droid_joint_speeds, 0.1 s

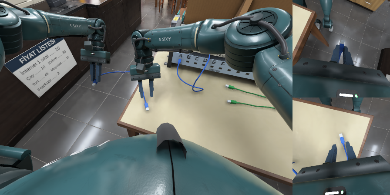R joints 97 -11 -120 53 -49 88 40, 435 56 59, -38 -12 -92, -27 96 -1, 29. L joints 98 28 -127 56 -54 102 16, 479 291 73, -58 4 -82, 6 100 0, 13. Torso joints 344. Base. Head 8 52. Camera 104 11 465, 61 9 -79, 14 -99 0

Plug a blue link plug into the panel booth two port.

[-0.14, -0.12, 0.00, -0.31, 0.04, 0.22, -0.20, 0.74, 0.00, 0.00, 0.00, 0.00, 0.00, 0.00, 0.00, 1.00, -0.001, 0.000, 0.000, 0.00, 0.00, 0.00]
